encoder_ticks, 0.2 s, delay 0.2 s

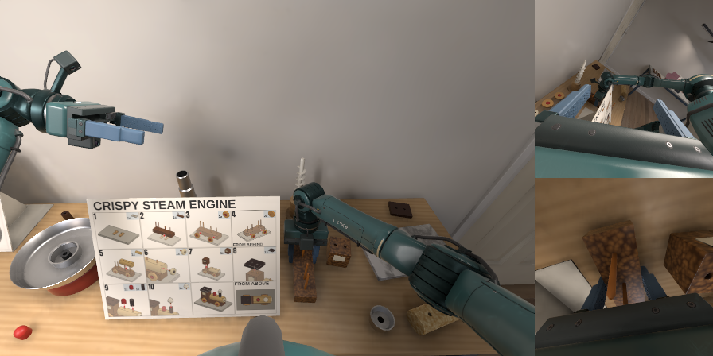R joints 49 12 -63 55 -125 88 40, 488 -107 802, -19 1 -98, -6 -100 0, 54. L joints 44 41 -13 88 -61 89 -31, 491 199 1212, 3 -96 -27, -91 -14 39, 110. Torso joints 495. Base. Head -1 41. Camera 114 -1 1431, 75 -1 -66, -2 -100 0
2603,2183,1334,2675,629,3047,2505,54,2550,2519,1897,3048,1348,3060,1696,110,495,0,0,2048,2036,2516

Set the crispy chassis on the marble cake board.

2630,2250,1374,2824,662,3144,2632,48,2549,2519,1897,3049,1348,3060,1696,110,496,0,0,2048,2036,2516
